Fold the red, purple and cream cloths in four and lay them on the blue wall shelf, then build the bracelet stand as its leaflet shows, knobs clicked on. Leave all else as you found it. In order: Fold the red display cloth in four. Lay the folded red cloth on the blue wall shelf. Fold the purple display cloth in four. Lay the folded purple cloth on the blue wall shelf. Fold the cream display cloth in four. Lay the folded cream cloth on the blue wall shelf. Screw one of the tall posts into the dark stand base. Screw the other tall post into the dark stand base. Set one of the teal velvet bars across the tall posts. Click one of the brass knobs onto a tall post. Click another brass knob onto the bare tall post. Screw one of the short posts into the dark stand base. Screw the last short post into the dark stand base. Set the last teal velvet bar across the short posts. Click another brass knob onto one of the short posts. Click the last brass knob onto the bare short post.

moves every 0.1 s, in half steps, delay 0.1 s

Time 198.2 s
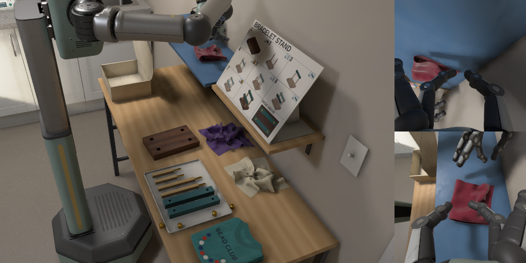C538 R513669641474576559592500540030t500475645i523603629m500523646r477601631e500613530 L518679687529586458576507565014t500517645i523398629m500485646r477397629e422608715

L475484506495512490500
L473484505495512490500
L472486504497512492500
L477486501498510493500
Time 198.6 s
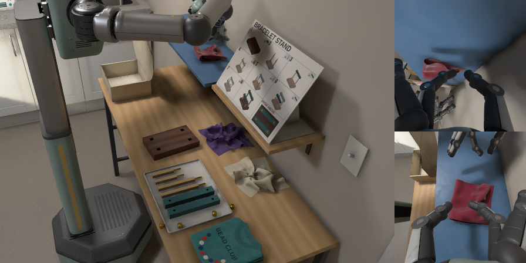C538 R513669641474576559592500540030t500475645i523603629m500523646r477601631e500613530 L513676689530583452582503557014t500517645i523398629m500485646r477397629e416608720

L482488499500508494500
L486490498498506496500
L491494497499504499500
hold
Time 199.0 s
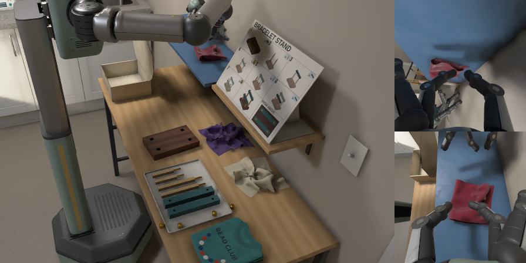C538 R513669641474576559592500540030t500475645i523603629m500523646r477601631e500613530 L510674689531581450585500553014t500517645i523398629m500485646r477397629e412608723

hold
hold
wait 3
L496498496
hold
